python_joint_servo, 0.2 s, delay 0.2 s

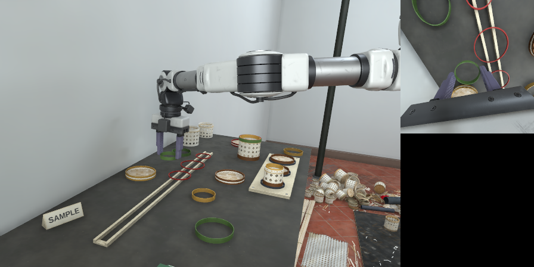R joints -33 86 97 72 92 82 56, 859 -32 49, 1 0 -100, -100 9 -1, 58. Torso joints 613. Base. Camera 438 802 357, 35 -90 -25, -93 -37 5
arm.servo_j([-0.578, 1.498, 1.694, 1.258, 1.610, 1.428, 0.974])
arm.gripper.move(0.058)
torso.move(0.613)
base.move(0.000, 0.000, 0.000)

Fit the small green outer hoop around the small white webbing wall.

arm.servo_j([-0.784, 1.537, 1.679, 1.698, 1.619, 1.469, 0.744])
arm.gripper.move(0.048)
torso.move(0.616)
